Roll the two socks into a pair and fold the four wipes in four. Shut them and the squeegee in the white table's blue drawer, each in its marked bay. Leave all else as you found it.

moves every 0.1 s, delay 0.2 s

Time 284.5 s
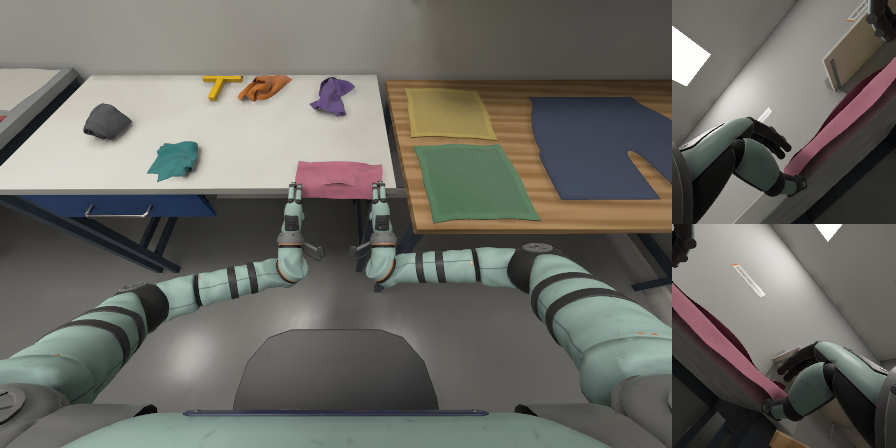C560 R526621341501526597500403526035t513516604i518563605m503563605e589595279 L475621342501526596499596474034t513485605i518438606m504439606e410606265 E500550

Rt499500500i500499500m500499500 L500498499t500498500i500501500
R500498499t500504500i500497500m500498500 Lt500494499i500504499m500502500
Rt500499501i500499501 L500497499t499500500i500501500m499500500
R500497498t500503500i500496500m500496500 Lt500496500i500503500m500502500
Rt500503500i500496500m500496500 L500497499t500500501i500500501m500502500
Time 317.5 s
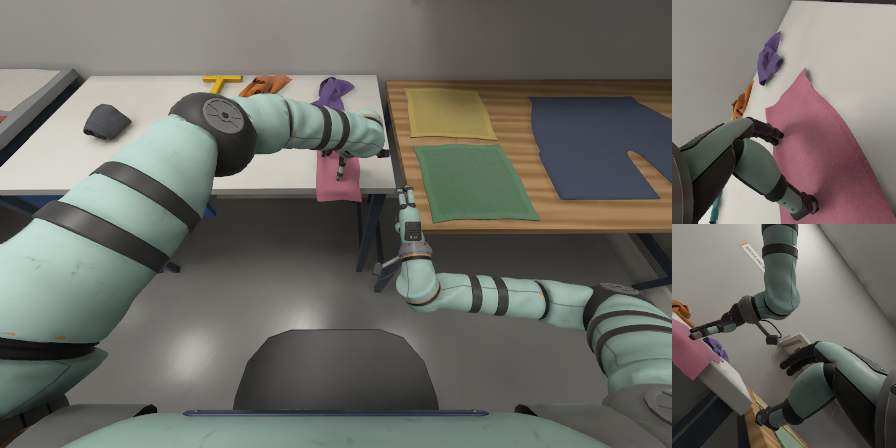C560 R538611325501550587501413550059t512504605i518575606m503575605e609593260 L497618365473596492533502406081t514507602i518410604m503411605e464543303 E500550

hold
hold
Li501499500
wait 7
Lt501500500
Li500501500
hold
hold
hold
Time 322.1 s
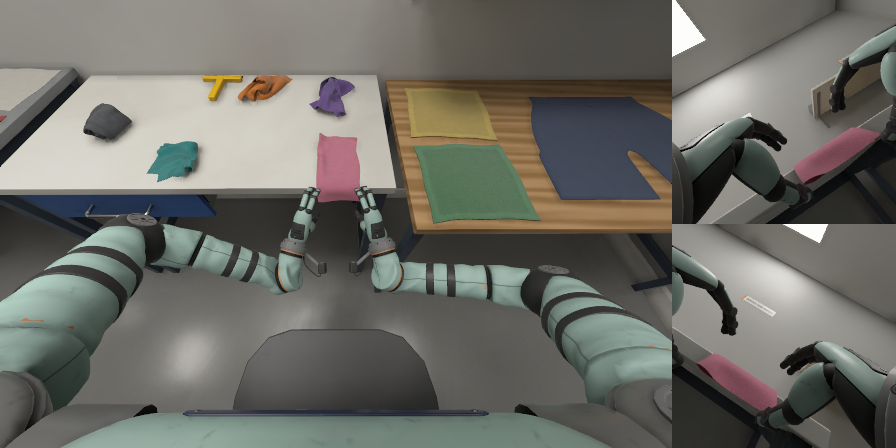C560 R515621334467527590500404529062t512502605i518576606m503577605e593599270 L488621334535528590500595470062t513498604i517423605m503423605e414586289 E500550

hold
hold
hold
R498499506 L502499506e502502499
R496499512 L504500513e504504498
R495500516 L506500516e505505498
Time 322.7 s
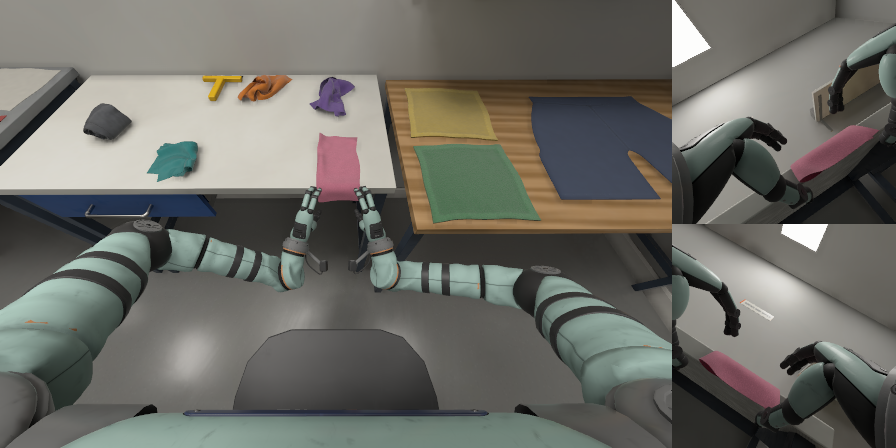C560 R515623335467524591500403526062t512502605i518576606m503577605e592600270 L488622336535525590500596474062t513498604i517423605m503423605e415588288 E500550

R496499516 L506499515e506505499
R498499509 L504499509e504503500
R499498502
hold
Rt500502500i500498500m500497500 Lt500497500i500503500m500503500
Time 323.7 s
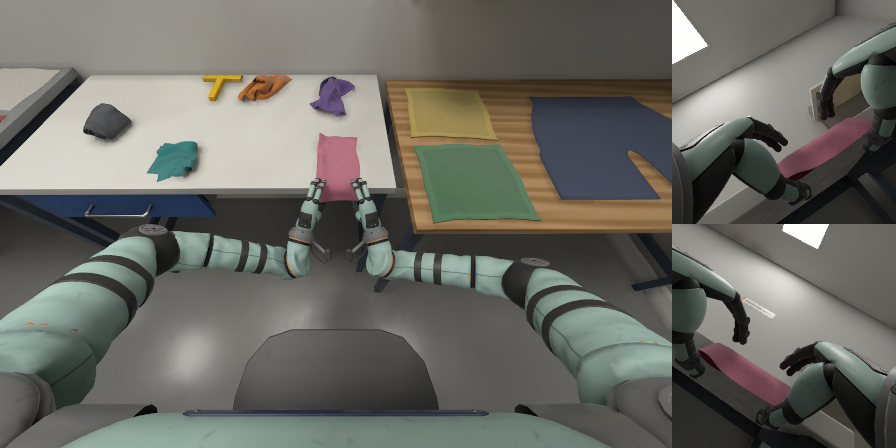C560 R513623343467524591500403526057t513505605i518574606m503575605e588600274 L491623343535525590500596473056t513494605i517426605m503425605e417591286 E500550

R500497497t500507500i499495500m500497500 L500497498t500492500i500505500m500502500e499503497
R500497497t500503500i500496500m500496500 L500497497t500496500m500504500e498504495
R500497497t500503500i500499500m500498500 Lt500497500m500503500e498504496
R500497497t500508499i500495499m500496499 L500497497i500502500
R500497497t500504500i500496500m500496500 L500497497t500496500i500505500m500505500e498504496
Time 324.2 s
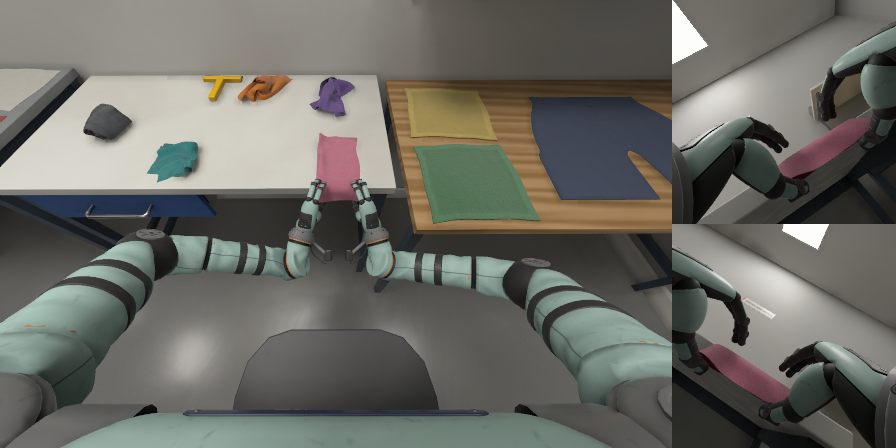C560 R513623342467524591500403526047t513511605i518570606m503571605e588600273 L491623342535525590500596473048t513490605i517430605m503428605e416592285 E500550

R500497497t500503500i500495500m500495500 L500497497e498504495
Rt500503500i500495500m500496500 L500497497t500496500i500505500m500505500e498504496
R500497498i500495500m500495500 L500497498t500496500i500505500m500505500
R500497498t500504500i500495500m500496500 L500497498t500496500i500505500m500505500
R500497498t500503500i500495500m500496500 L500497498t500496500i500504500m500505500
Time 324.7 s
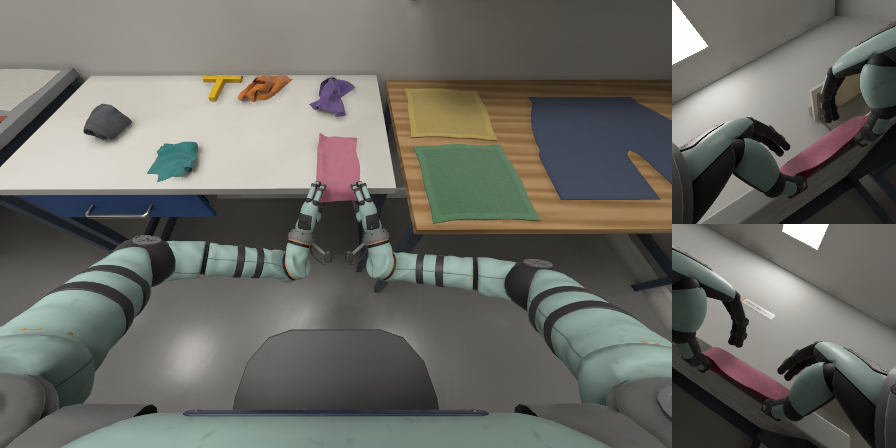C560 R513622341467524591500403526037t513515604i518564605m503565605e589600273 L491622341534525590500596473039t513486605i517436605m504434606e415594283 E500550

Rt500503500i500495500m500496500 L500497498501500500500t500496500i500504500m500505500
R500497498t500504500i500496500m500496500 L500497498t500496500i500504500m500506500
Rt500504500i500495500m500496500 Lt500496500i500504500m500506500
R500498498t500504500i500496500m500496500 L500497498t500495500i500505500m500506500
R500497498t500504500i500495500m500496500 Lt500495500i500505500m500506500
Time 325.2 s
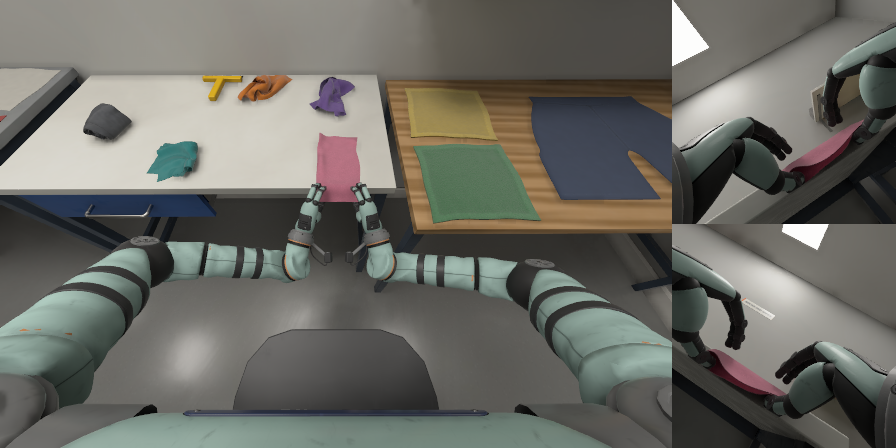C560 R513621341467524591500403526025t513520604i518556605m503559605e589599273 L491621341535524591500597474026t513480605i517443605m504442606e414594283 E500550

Rt500504500i500496500m500496500 Lt500495500i500505500
R500497499t500504500i500495500m500496500 L500497498t500495500i500505500m500506500
R500497498t500504500i500496500m500496500 Lt500495500i500505500
Rt500504500m500496500 L500497499t500495500
Rt500504500m500495500 Lt500496499i500502499m500502499
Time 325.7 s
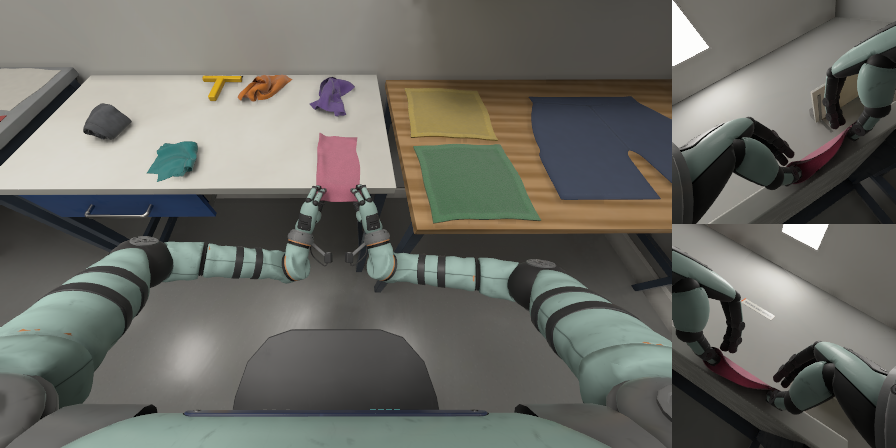C560 R513620340467524591500403526013t513526604i518550605m503553605e590599273 L491620340535524591500597474011t513474605i517450605m504450606e414593282 E500550

Rt500504499i500496499m500499500 Lt500492497i500506498m500504498
Rt500501500i500497500m500499500 Lt499498500i500502500m500503500
R500498499t499504500i500495500m500495500 Lt499498501i500502501m500504501
Ri500496500m500495500 Li500503501m500504501
R500498499t500504500i500494499m500495500 Lt500495500i500505500m500506500
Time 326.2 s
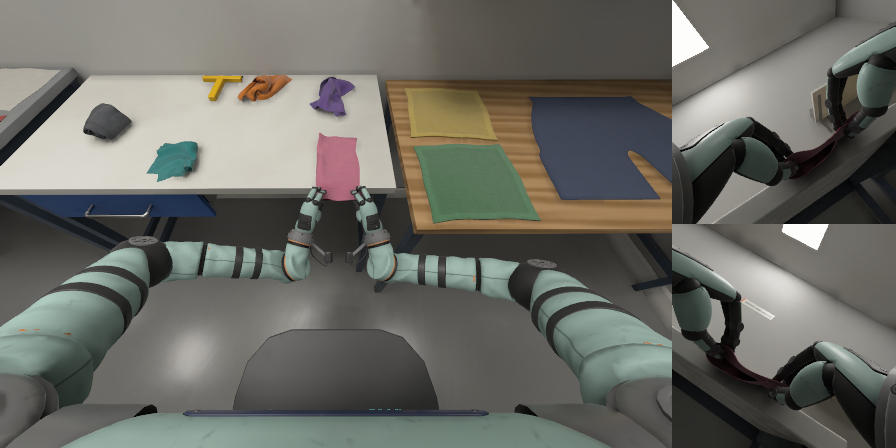C560 R513620340467524591500403526003t513531604i518545605m503548605e590599273 L491620340535524591500597474000t513467604i517455605m504455605e414593283 E500550

Rt500506500i500494498m500495500 Lt500493499i500507498m500505499
Rt500507500m500495500 Lt500493499
Rt501505499m500499500 Lt500490497i500507498m500505497
Rt502513496i498492497m500496498 Lt501484494i499511496m501507496
Rt503521493i498488495m501492496 Lt502479491i498514494m501508495
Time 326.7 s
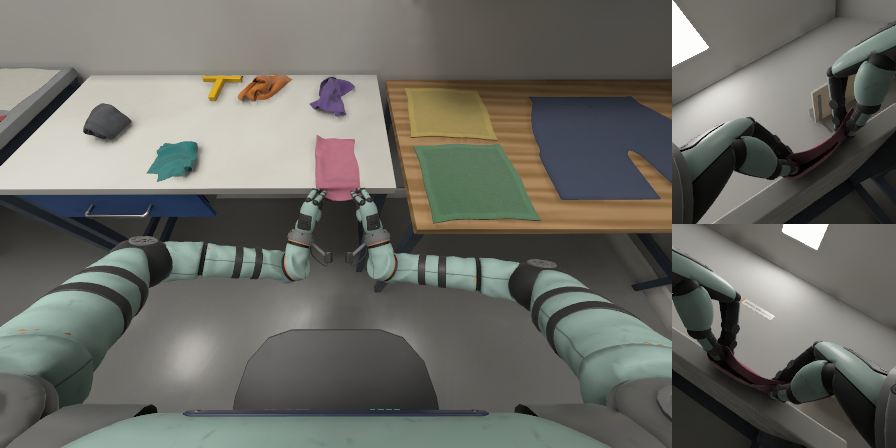C560 R513620340467524591500403526000t512531606i519542605m503542606e590599273 L491620340535524591500597474000t513468606i518457606m503459607e414593283 E500550

Rt503525491i498486494m501491496 Lm501508496
L499498499
Lt501480492
hold
hold
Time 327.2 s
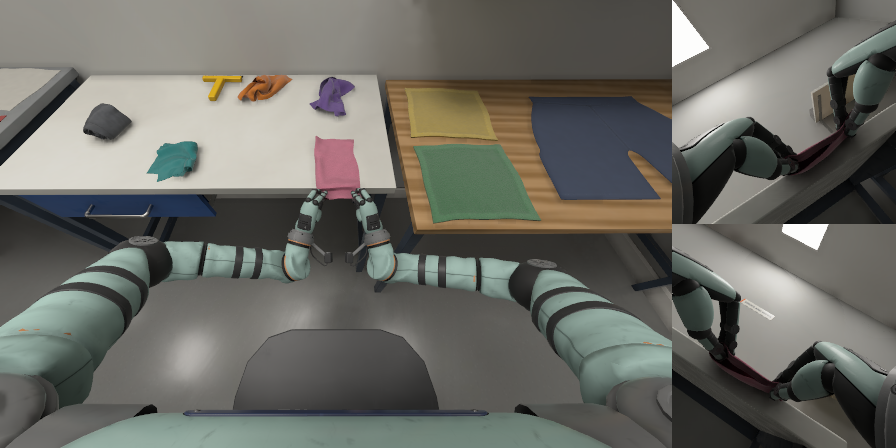C560 R513620340467524591500403526000t511532606i517541605m504542607e590599273 L491620340535524591500597474000t513466605i519457606m503461605e414593282 E500550

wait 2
R500493502496500500500 L500493502496500500500
R500486506492500500500 L500487505492500500500
R499480508489500500500e509483511 L499480508489500500500
R498475509486500500500 L498475510486500500500
R498472510485500500500 L498472510484500500500
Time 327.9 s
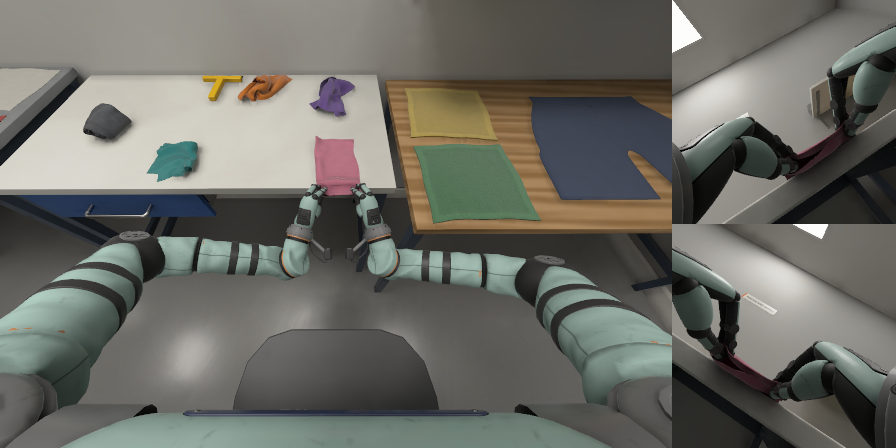C560 R513617342467532589501406534000t511532606i517541605m504542607e592597274 L491617342534532588500594466000t513466605i519458606m503461606e412591284 E500550

R497471509485500500500 L497471509484500500500e487470512
R496469509485500500500 L496469509485500500500e488467512
R495467510484500500500 L495467510485500500500e488466509
R494465510484500500500 L493466510485500500500e488464508
R492464509485500500500 L492464509484500500500e488461507
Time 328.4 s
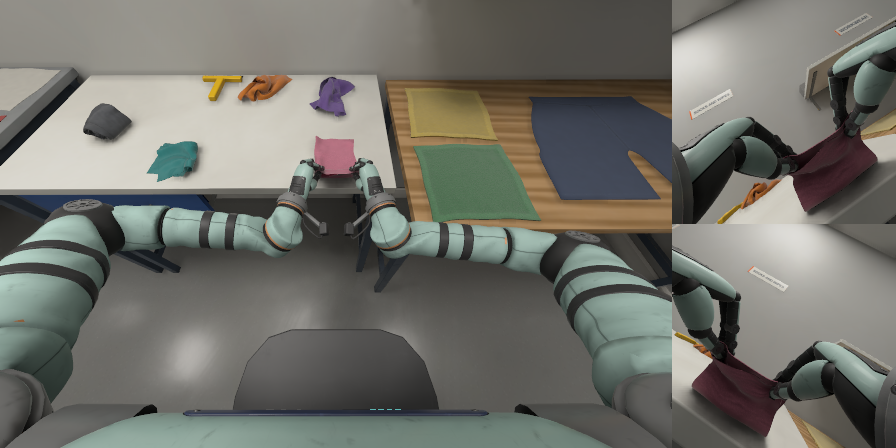C560 R511602347466556576501420559000t511532606i517541605m504542607e596586280 L489602347535556575500580440000t513465605i520457606m503461606e404576289 E500550

R491464508485500500500e494470520 L491463508484500500500e489459505
R491463506484500500500e492468520 L491463506485500500500e490457503
R492463503485500500500e492470517 L491464503486500500500e492459500
R492464500488500500500e491472515 L492464500488500500500e493462498
R492463497489500500500 L492462498489500500500
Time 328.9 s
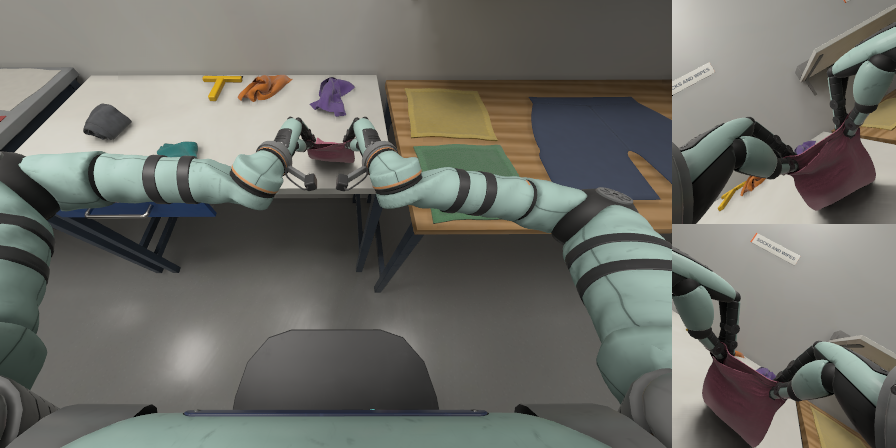C560 R506584352466575556501440580000t511532606i517542605m504542607e594571290 L485584352535575556499560420000t514465605i520457606m503461606e398554292 E500550

R492463496490500500500 L492463497490500500500
R492463494491500500500 L492463495491500500500
R492465493492500500500 L492464493492500500500
R494471494493500500500e491476507 L493471494493500500500
R496480495495500500500 L495480495495500500500
